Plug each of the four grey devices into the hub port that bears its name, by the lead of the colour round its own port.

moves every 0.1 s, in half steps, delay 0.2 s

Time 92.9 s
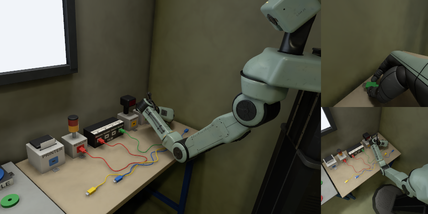C523 R525657576506567574600498494004t520539648i521571650m508553580r487550571e544644468

R496486484500484500500m500501498r500501498
R495480477500476500500
R492478475500470500500
R490480473500468500500t501508498i501493498
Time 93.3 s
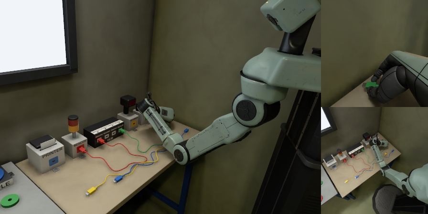C523 R524655574501567574600498500004t520539648i521571650m508553577r487551568e545647465

R490484473500468500500t502507499i501494499
R488488473502468500500
R488492473502468500500t501506499i501494498
R488496471500468500500
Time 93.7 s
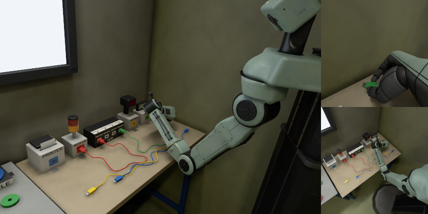C523 R521651568483567572597499524005t521539648i521572650m508554576r487551567e552653457

R488496471500468500500
R486496474502468500500
R486496476502468500500
R484498476500468500500
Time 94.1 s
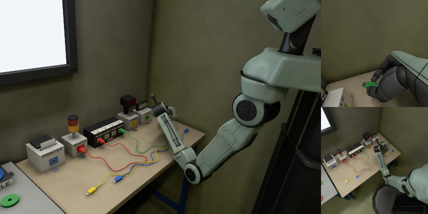C523 R518650561466567566588498547005t521539648i521572650m508554576r487551567e559659449

R481500480500470500500
R475510494500474500500
R469518508500480500500
R468522519500484500500
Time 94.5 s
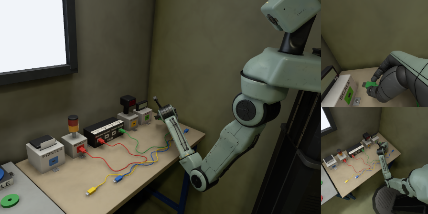C523 R513649556452567557574497567005t521539648i521572650m508554576r487551567e565662444

R471520520500490502500t501508498i501492498
R484512512500496502500t501510497i501490497
R495502505500498500500t501512496i502488496
Rt501510497i502490497
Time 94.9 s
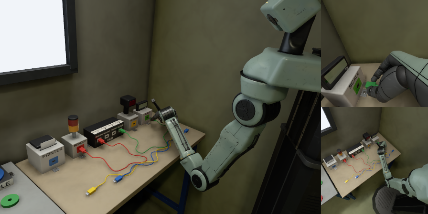C523 R506654559445567550565498576004t521539648i521572650m508554576r487551567e565661445

R502500500t501506498i501494498
hold
hold
R494498503
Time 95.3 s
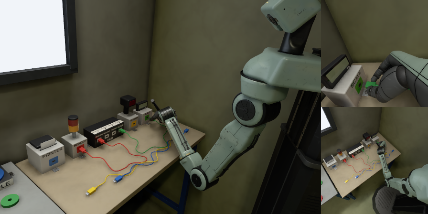C523 R506654559444567549565498576004t521539648i522572650m508554576r487551567e564661445

R489498506498502500500
R489500506
R491502505498500498500
R494500503
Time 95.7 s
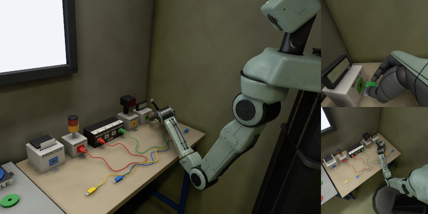C523 R504654560445567549565498576004t521539648i521572650m508554576r487551567e563661446

R496498503
R496500503
R496500503
R496502503
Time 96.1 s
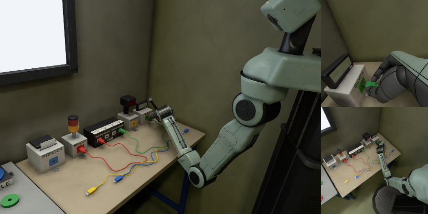C523 R503654561445568549565499576004t521539648i521572650m508554576r487551567e562660448

R495502505
R493502505t501508498i501492498
Rt501510497i501490497
R494502503t502511497i502488496
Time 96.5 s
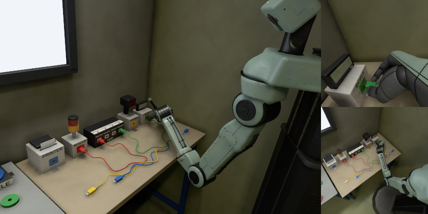C523 R502654562445568549565499576004t521539648i521572650m508554576r487551567e562660448

Rt502513497i502486496
Rt503514496i503485495
Rt503515496i503484495
Rt503518494i503481493
